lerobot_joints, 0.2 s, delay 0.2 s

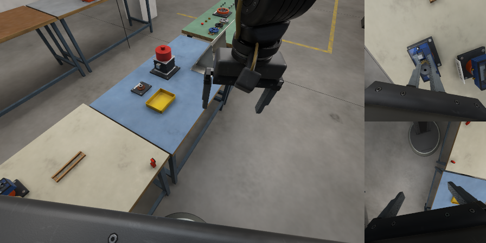R joints 151 8 -123 123 -38 39 -154, 379 -75 493, 0 0 -100, 0 100 0, 110. L joints 8 97 -70 76 -30 19 -159, 177 777 118, 0 0 -100, -87 -48 0, 22. Torso joints 876. Camera 123 9 762, 59 7 -81, 12 -99 0
{"right_j1.pos": 150.7, "right_j2.pos": 7.8, "right_j3.pos": -123.1, "right_j4.pos": 122.7, "right_j5.pos": -38.0, "right_j6.pos": 39.5, "right_j7.pos": -154.4, "right_grip.pos": 100, "left_j1.pos": 7.9, "left_j2.pos": 96.9, "left_j3.pos": -69.5, "left_j4.pos": 75.6, "left_j5.pos": -30.0, "left_j6.pos": 19.3, "left_j7.pos": -159.2, "left_grip.pos": 20, "t1.pos": 875.9}

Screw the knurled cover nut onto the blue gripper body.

{"right_j1.pos": 150.7, "right_j2.pos": 7.8, "right_j3.pos": -123.1, "right_j4.pos": 122.7, "right_j5.pos": -38.0, "right_j6.pos": 39.5, "right_j7.pos": -154.4, "right_grip.pos": 100, "left_j1.pos": 7.8, "left_j2.pos": 96.8, "left_j3.pos": -69.5, "left_j4.pos": 75.5, "left_j5.pos": -29.9, "left_j6.pos": 19.3, "left_j7.pos": -159.2, "left_grip.pos": 30, "t1.pos": 875.8}
